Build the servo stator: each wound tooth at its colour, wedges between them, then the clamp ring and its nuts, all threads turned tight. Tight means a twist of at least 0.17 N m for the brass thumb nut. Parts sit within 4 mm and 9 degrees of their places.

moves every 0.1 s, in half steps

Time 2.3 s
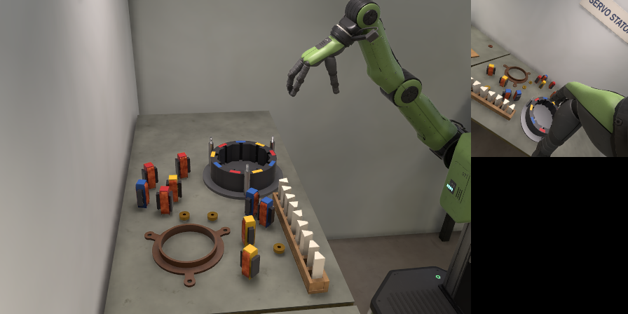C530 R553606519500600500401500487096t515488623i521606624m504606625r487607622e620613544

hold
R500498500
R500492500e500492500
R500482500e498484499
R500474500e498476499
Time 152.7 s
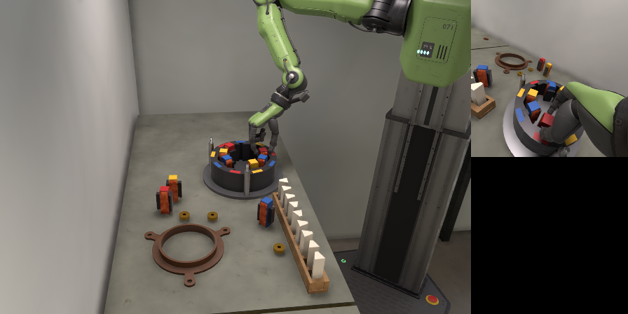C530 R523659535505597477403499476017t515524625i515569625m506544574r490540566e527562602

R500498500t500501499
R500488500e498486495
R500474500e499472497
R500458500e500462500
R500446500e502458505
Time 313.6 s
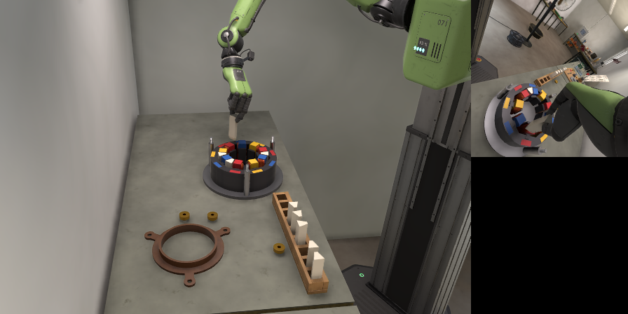C530 R502637545478597492543502410006t515532624i516562625m506545563r489544555e537534597

R504508501503510499500
R503506499502506501500
hold
hold
hold
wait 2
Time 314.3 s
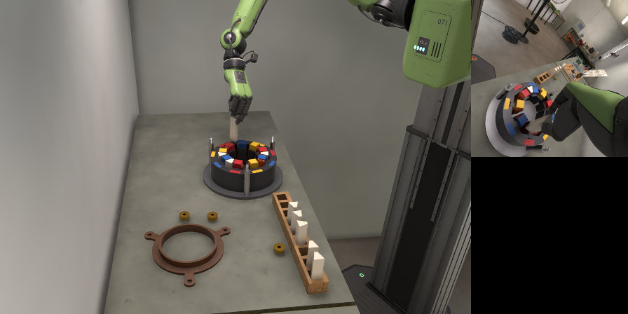C530 R502639545477597494539503408006t515532624i516562625m506545563r489544555e537535597

R500502500
R500504500
R500506500e502508501
R501506498e500508500
R501506498e500512500
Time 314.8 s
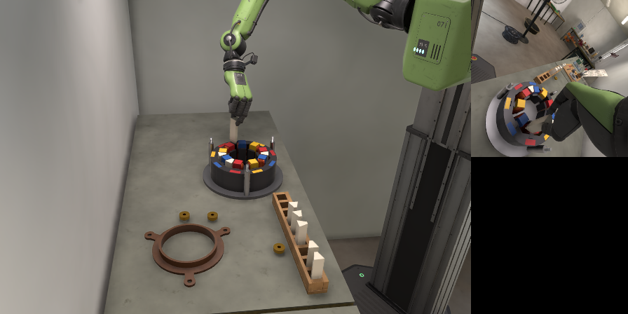C530 R502640545477597494539503408006t515532624i516562625m506545563r489544555e537536597

R501506498e500510500
R500508500e500512500
R500510500e500512500
R500510500e500512500
R500510500e500510500
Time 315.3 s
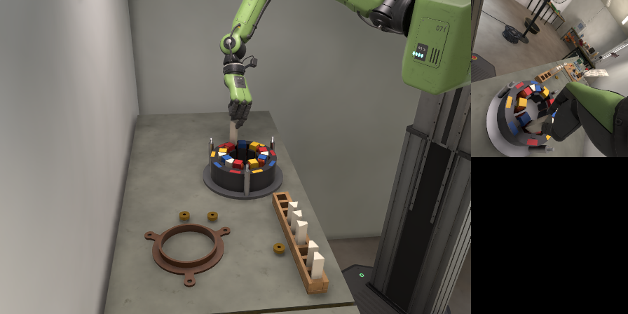C530 R502643545477597494539503408006t515532624i516562625m506545563r489544555e537538597

R500508500e500510500
R501506498e500508500
R501506498e500508500
R500506500e500508500
R500504500e500506500
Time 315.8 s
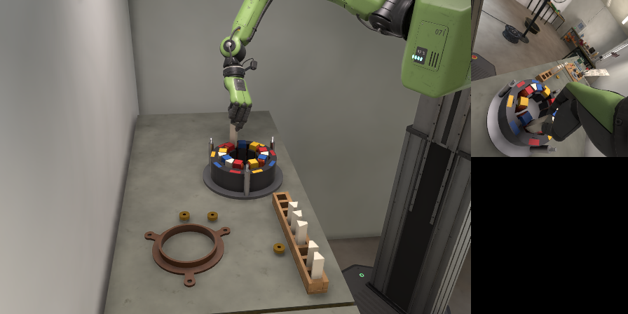C530 R502644545477597494539503408006t515532624i516562625m506545563r489544555e537540597

hold
hold
hold
R500504500
R500516500e502516501
R500532500e500532500
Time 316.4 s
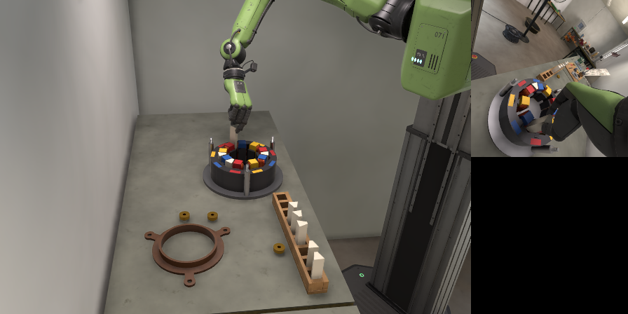C530 R502646545477597494539503408006t515532624i516562625m506545563r489544555e537542597

R501544498e500542500
R501550498e500546500
R498550499e500546500
R498542499e500544500
R499526497e502532501
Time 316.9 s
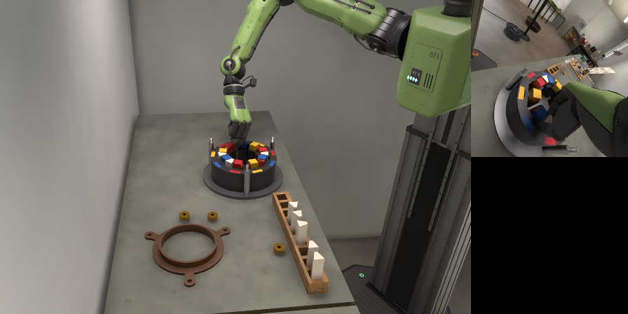C530 R502658545477597494539503408006t515532624i516562625m506545563r489544555e537554597

hold
hold
R502500501
hold
hold
Rt503522492i503479492
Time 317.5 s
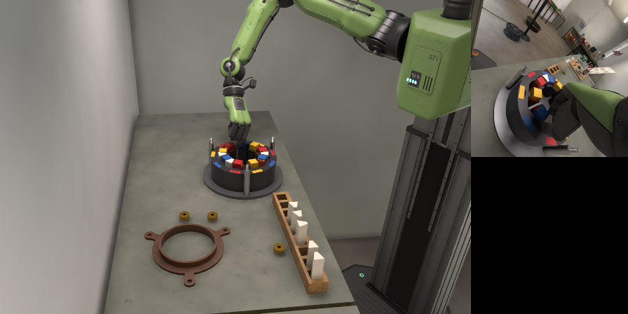C530 R502659545477597494539503408006t515532624i516562625m506545563r489544555e537556597

Rt500502500i500498500
Rt500499500i500501500
Rt500498500i500502500
Rt500497499i500503499
Rt500494500i500504500m500499502r500499502
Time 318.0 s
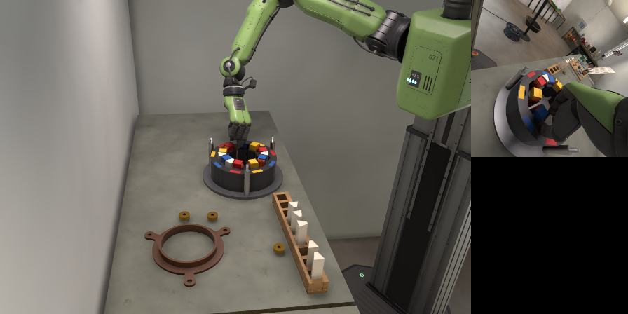C530 R502659545477597494539503408012t515528624i516566625m506545563r489544555e537556597

Ri500505500m500499506r500499505
Rt500497501i499502501m500498507
Rm500499507r500499505
Rm500500506r501499505
hold
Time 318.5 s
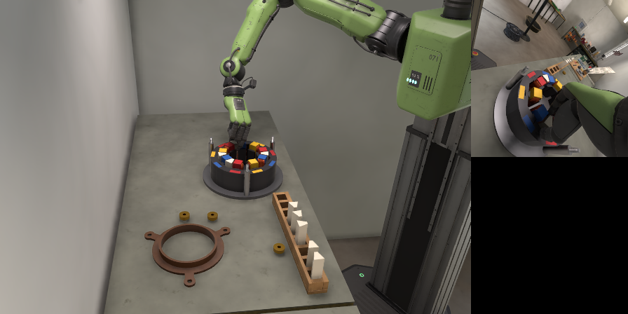C530 R502659545477597494539503408017t515524625i515569626m506543572r490542563e537556597

Rm500500502r501498504
Rm500500501
R500496500t500501500m500500501
R500484500e501486503
R500466500e501470503
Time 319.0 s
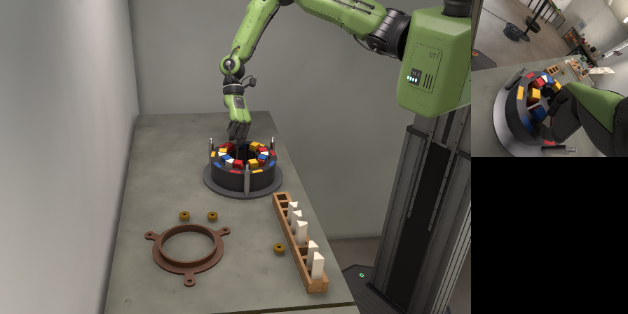C530 R502657545477597494539503408016t515525625i515569626m507543574r491540566e537554597

R502454501e501458503
R502448501e501454503
R502454501e501456503
R502464501e500462500
R502482501
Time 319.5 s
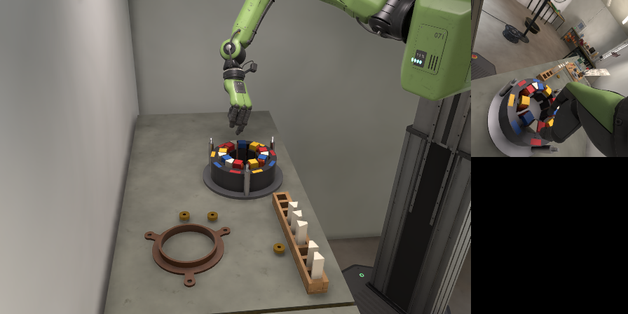C530 R502646545477597494539503408016t515525625i515569626m507543574r491540566e537542597

hold
hold
hold
hold
hold
B500500504
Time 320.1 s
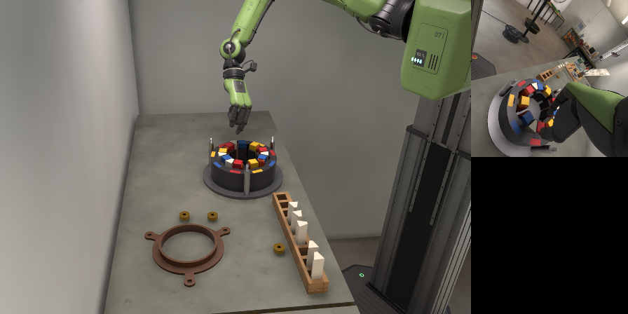C530 R502646545478597494539503408016t515525625i515569626m507543574r491540566e537542597

B500500514
B500500527
R501500496 B500500540
B500500550
B500500559
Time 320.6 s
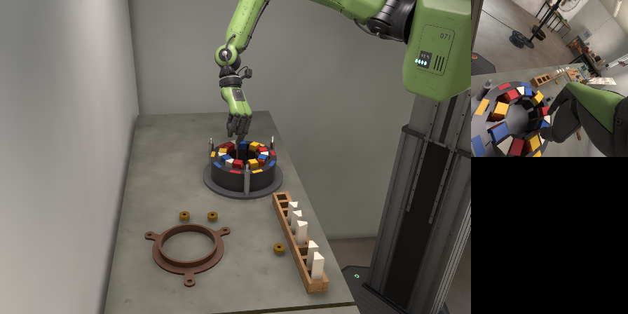C530 R501646526479597491551503414016t515525625i515569626m507543574r491540566e530542585

R501498498 B500500566
B500500572
B500500576
B500500578
B500500578
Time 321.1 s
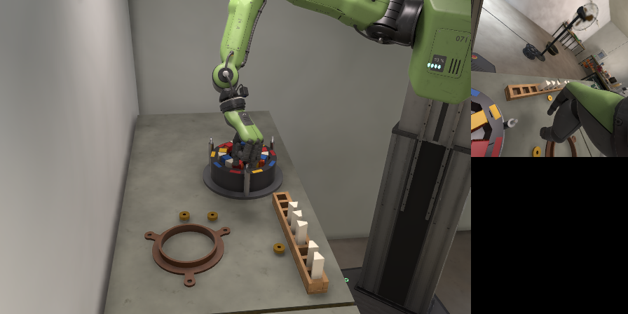C530 R508646486482597485572503431016t515525625i515569626m507543574r491540566e519542552

B500500576
B500500572
B500500566
B500500558
B500500549
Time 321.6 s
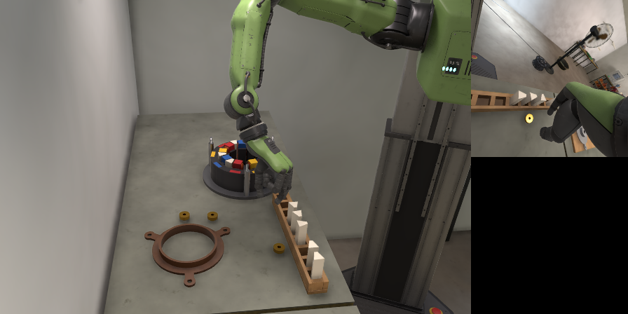C530 R522646454486597481587503451016t515525625i515569626m507543574r491540566e517542519

B500500538
B500500528
R499500502 B500500516
R497500503
hold
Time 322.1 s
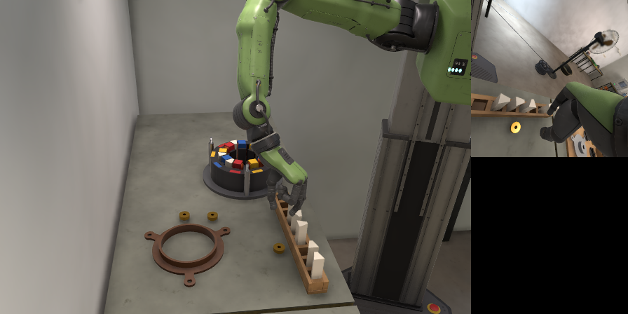C530 R528646445487597480590503457016t515525625i515569626m507543574r491540566e519542507

hold
hold
hold
R508498501497492501500t500498500i500502500
R513498505494484500500t500497500
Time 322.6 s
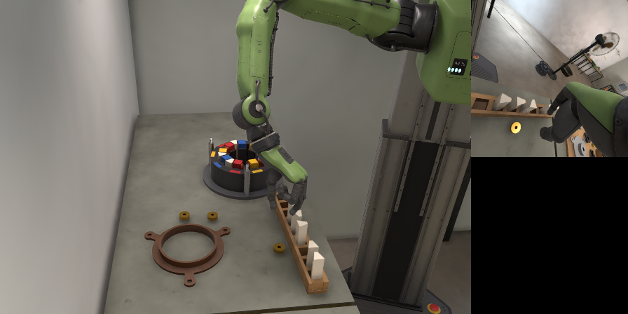C530 R528646446488597479592503461017t515524625i515570626m507543574r491540566e519542508

R519496507489476500500
R521494508487472500500
R523494508487470500500
R523496508489468500500
R523496508489468500500
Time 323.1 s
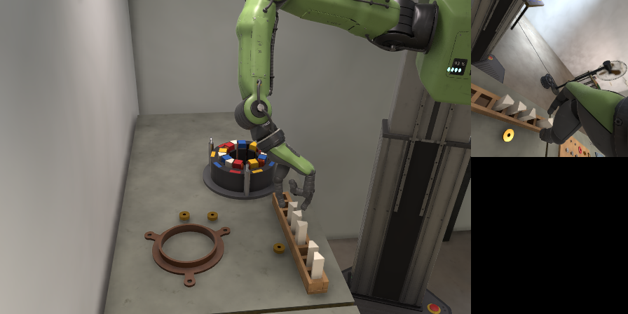C530 R533644447495594467599500484020t515522625i515571626m506543574r491540566e518542509

R523496508487470500500
R523496508487470501500
R521496508487470501500
R517496506489476500500
R511498504494486500500
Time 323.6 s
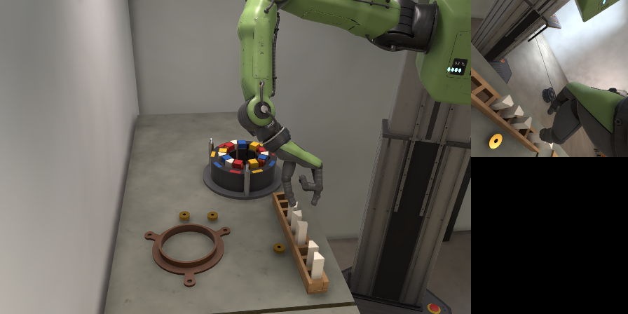C530 R540643449505589455599500511020t515522625i515571626m506543574r491540566e518542508

R506498502498494499500
hold
hold
R500500500500500500500
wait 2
R500504500
R500518500e500518500
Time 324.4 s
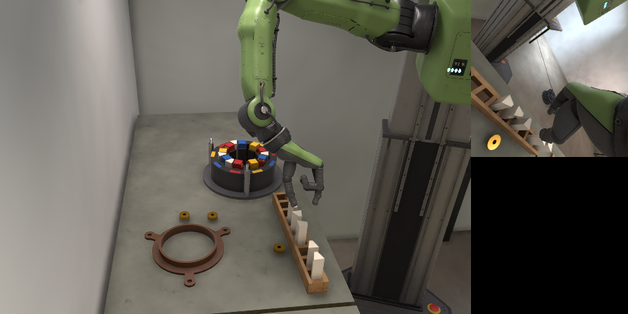C530 R540643449506589455599500513020t515522625i515571626m506543574r491540566e518543508

R501532498e500532500
R501540498e500540500
R501534498e500536500
R501520498e500520500
R502506501
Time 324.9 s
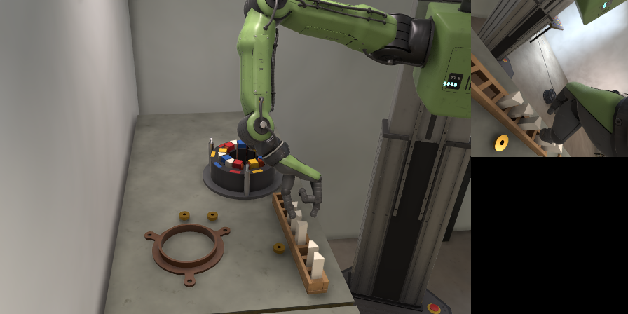C530 R540652449506589455599500513020t515522625i515571626m506543574r491540566e519551508

hold
hold
hold
hold
R500506500
R500518500e500518500
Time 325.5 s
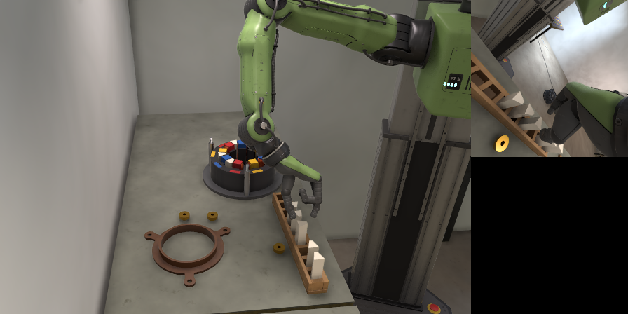C530 R540653449506589455599500513020t515522625i515571626m506543574r491540566e518551508

R500532500e500532500
R501536498e500536500
R501528498e500530500
R501512498
hold
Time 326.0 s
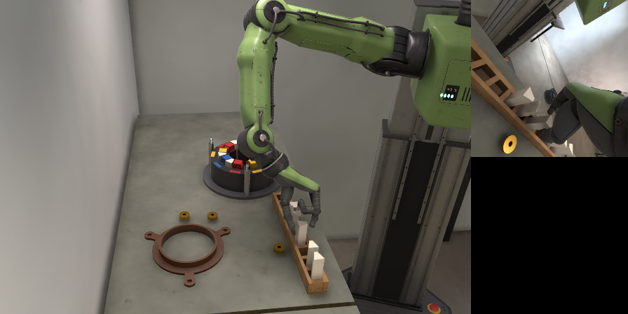C530 R540659449506589455599500513020t515522625i515571626m506543574r491540566e519559508

hold
hold
Rt500502500i500498500
Rt500506500i500493500
Rt500506500
Rt500506500i500493500
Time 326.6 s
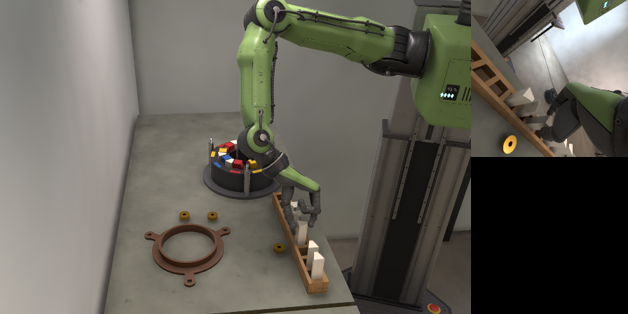C530 R540659449506589455599500513013t515527625i515566626m506543574r491540566e518558508

R500500500t500505500i501493500
Rt500505500i501493500
Rt501509497i502489496
Rt502525491i504475489m500500497r500500498
Rt505538482i508463479r500500497
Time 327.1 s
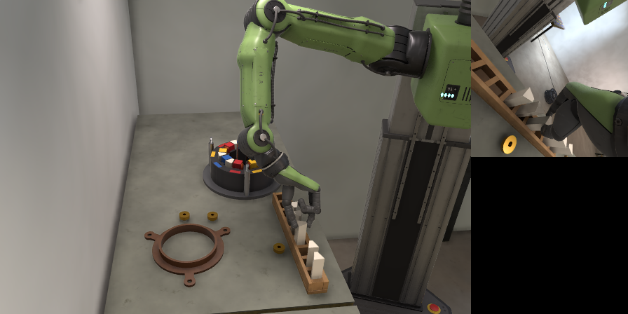C530 R540659449506589455599500513008t515529625i516561626m506543574r491540566e518558508

Rt505541479i508463478m500500497
Rt505541479i508462478m500500497r500500497
Rt505540480m500500497r500500497
Ri508461477m500500497
Rm500500497r500500497
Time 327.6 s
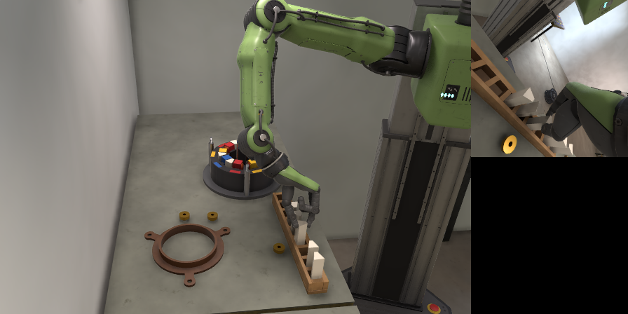C530 R540659449506589455599500513006t515531624i516561626m507544568r491540561e518558508

R500496500
R500486500m500500497r500501497e500486500
R500470500e500470500
R500458500m500500497e500458500
R502448501r499501499e500454500
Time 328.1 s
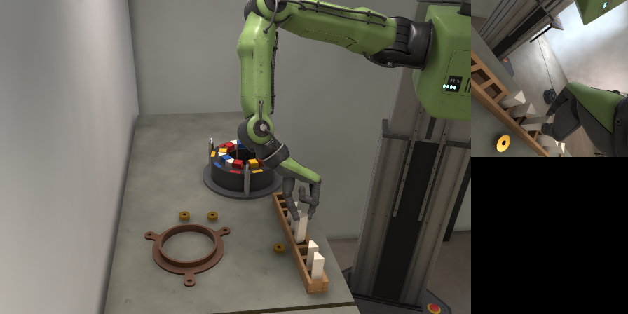C530 R540652449506589455599500513006t515531624i516561626m507544564r491541557e518553508

R502442501e502452501
R499446502i508461477m500501499r499501499e500452500
R501450503e500456500
R500452504t506540480r500502499e500456500
R500454504e500456500
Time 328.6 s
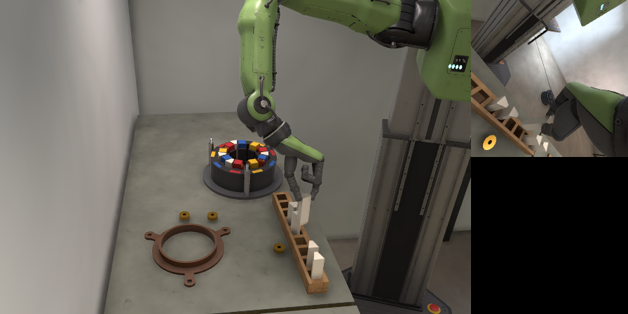C530 R540638448507589455599499514007t515531624i516561625m507545563r489543556e519540508

R500454504e500456500
R501454503e500456500
R501456503e500456500
R501466503e498460499
R501480503e500474500
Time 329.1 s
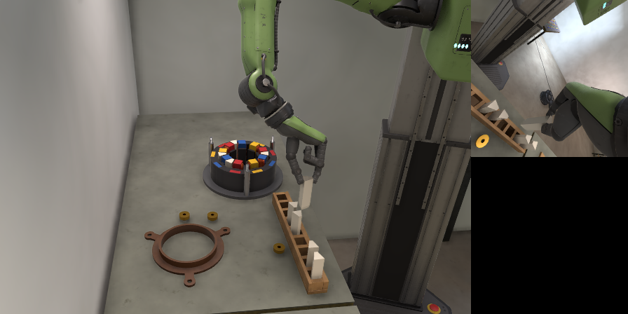C530 R540628449506589455599500513007t515531624i516561625m507545563r490544556e518528508

hold
hold
hold
hold
hold
B500500498
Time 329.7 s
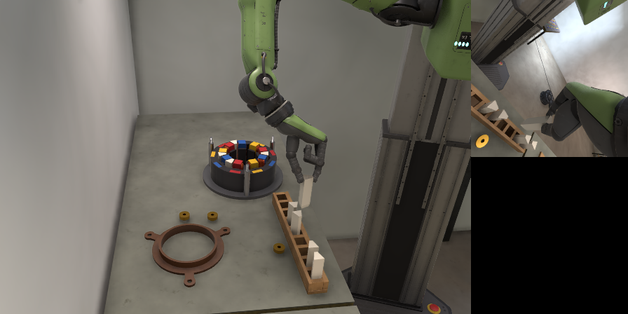C530 R540628449506589455599500513007t515531624i516561625m507545563r490544556e518527508

B500500489
B500500475
B500500460
R499498504 B500500447
B500500438
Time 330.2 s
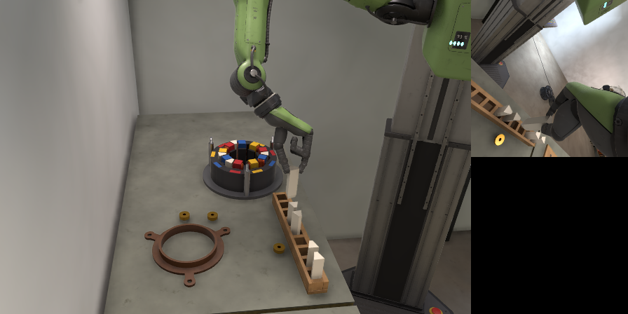C530 R532628460501589455600500503007t515531624i516561625m507545563r490544556e517527521

R499500502 B500500431
B500500426
R500500500 B500500425
B500500426
B500500430
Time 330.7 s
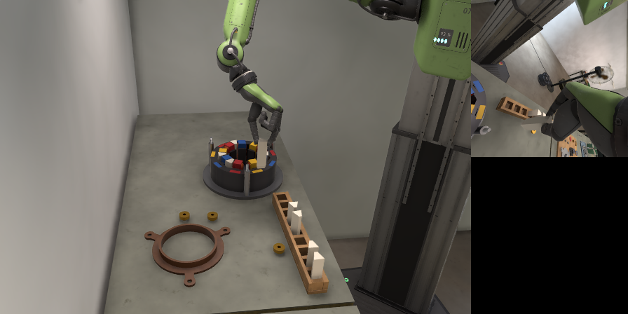C530 R518628494489589456597500476007t515531624i516561625m507545563r490544556e520527556

B500500436
B500500445
B500500457
B500500470
R501498496 B500500484
